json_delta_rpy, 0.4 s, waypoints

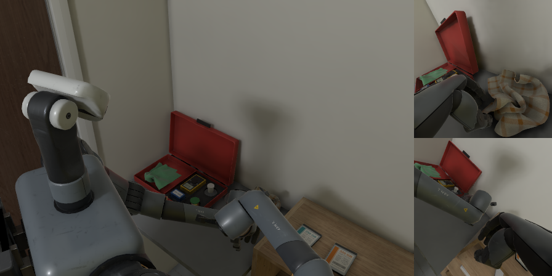R 450 37 995, 1 0 -100, 84 55 1, 20, tips 17 28 124, 25 66 125, 6 65 125, -14 65 121. L 629 271 824, 34 -1 -94, -12 -99 -4, 30, tips 16 -23 124, 26 -70 125, 6 -70 125, -15 -70 121. Base. Camera 5 -553 1855, 41 71 -57, 87 -50 0

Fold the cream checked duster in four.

{"right": {"position": {"x": -0.4, "y": -0.2, "z": 0.2}, "rotation": {"roll": 0.4, "pitch": 0.0, "yaw": 0.1}, "thumb": {"thumb_x": -0.1, "thumb_y": 0.1, "thumb_z": 0.3}, "index": {"index_x": -0.3, "index_y": -1.2, "index_z": 0.7}, "middle": {"middle_x": 0.0, "middle_y": -0.4, "middle_z": 0.0}, "ring": {"ring_x": -0.3, "ring_y": 0.0, "ring_z": 0.0}}, "left": {"position": {"x": 8.4, "y": 3.4, "z": 0.0}, "rotation": {"roll": 0.0, "pitch": 0.0, "yaw": 0.5}, "thumb": {"thumb_x": -0.1, "thumb_y": -0.1, "thumb_z": 0.0}, "index": {"index_x": 0.1, "index_y": 0.2, "index_z": 0.5}, "ring": {"ring_x": -0.4, "ring_y": 0.1, "ring_z": 0.0}}, "base": {"forward": 0.1, "left": -0.8, "turn_left": 0.0}}
